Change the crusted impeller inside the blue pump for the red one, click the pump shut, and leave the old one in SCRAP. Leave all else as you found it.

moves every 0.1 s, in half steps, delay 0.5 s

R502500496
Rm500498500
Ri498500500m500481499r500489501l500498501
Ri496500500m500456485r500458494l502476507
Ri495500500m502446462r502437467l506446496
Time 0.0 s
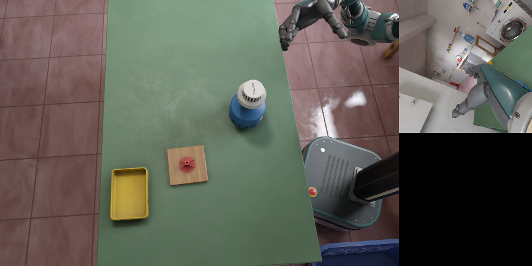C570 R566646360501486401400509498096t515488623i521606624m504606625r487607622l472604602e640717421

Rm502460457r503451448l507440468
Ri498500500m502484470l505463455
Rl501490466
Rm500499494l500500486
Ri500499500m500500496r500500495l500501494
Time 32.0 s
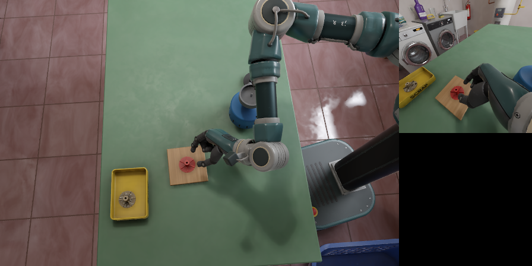C570 R502713312441577475461500592016t515525624i515569625m507543574r490540566l479539560e545652377

hold
R497504498t500501500i500499500
R488510496t501505499i501494499m500500498r500500498l500500499
R475522493t501500500i500499500m499500500r500501500l500501500
R468530489t500504499i500496499m500500499r500500499l500500499
R475530490t500499501i500501501m500500501r500500501l500500501
R485524493t500501500i500498500r500500499l501500500
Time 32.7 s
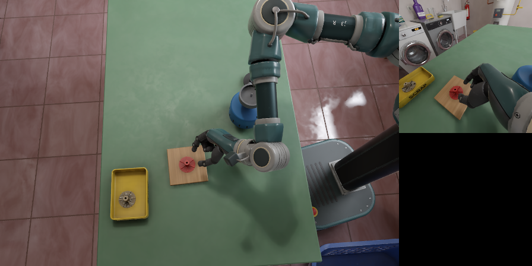C570 R502713312441577475461500592016t515525624i515569625m507543574r490540566l479539560e545652377

R495516496t500499501i500500501r500500501l500500501
R501508498t500504500i500495500
hold
Rt500502500i500498500
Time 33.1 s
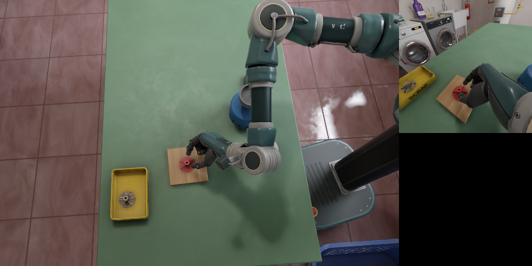C570 R497718311441577475462500592012t515528624i515566625m506543574r490540566l479539559e545655375

Rt500503499i500495498m500500499r500500499l501500499
Rt500500501i500498500m500500501
Rt500503500i500496500
Rm500500501
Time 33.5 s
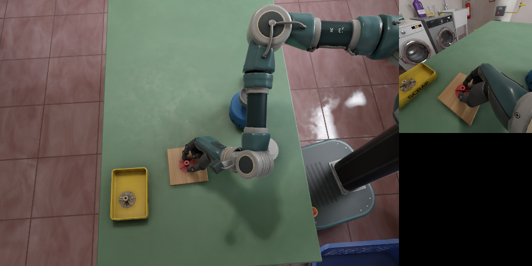C570 R495722310441577475461500592010t515529624i516565626m506543574r490540566l479539560e545657373

Rt500505500i501496500
Rt500503499i500498499m500500499
Rt500507498i501493498m500500497r500501498l500500499
Rt500508497i501492497r500500497l500500497
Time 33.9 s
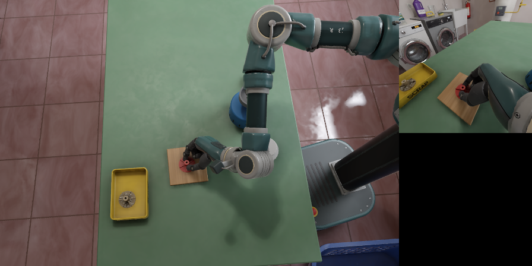C570 R495722310441577475461500592004t515532624i516559625m506543574r490540566l479539559e545657373

Rt501509497i502491497m500500497r500500497
Rm500500497r500500497l501500497
Rm500500497r500500497
Rm500500497r500500497l501501498
Rm500500497r500500497l500500498
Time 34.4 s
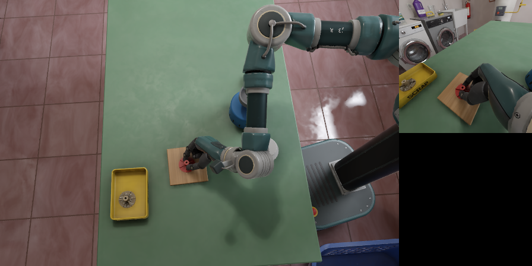C570 R495722310441577475461500592002t515534624i516558625m506543573r490540565l479539558e545657373

R501498498
R501486498m500500497r500501498l500501498
R504472498
R515458491500496500500m500500497r500501498
R527446483500492500500
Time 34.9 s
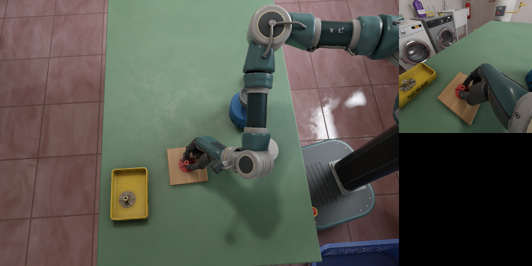C570 R495722310441577475461500592002t515534624i517557625m507544568r490540560l479540554e545657373

R538434472500488500500m500501498r499501499l500501499
R549428465502484501500
R554424461502482501500
R554424461500482500500r500502499e504452495
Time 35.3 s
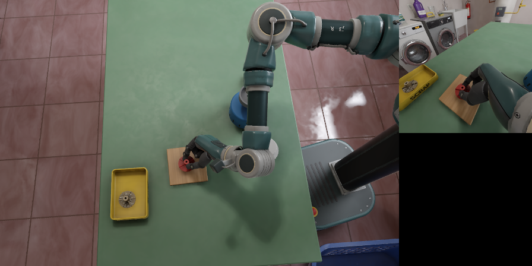C570 R495718309441577475461500592002t515534624i517557625m507544565r490541558l479541552e545656373

R552424460500482500500
R554428461500482500500
R557440458500482500500e507460485
R555454460499482502500e510450478
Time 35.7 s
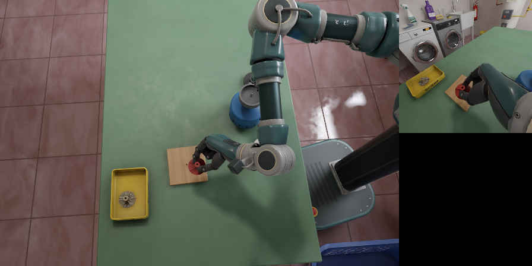C570 R504704303444577469452500588002t515534624i517557625m507545563r490542556l478542551e545648374

R545476467500488500500e507462478
R530492478500492500500e504484483
R514498488
hold
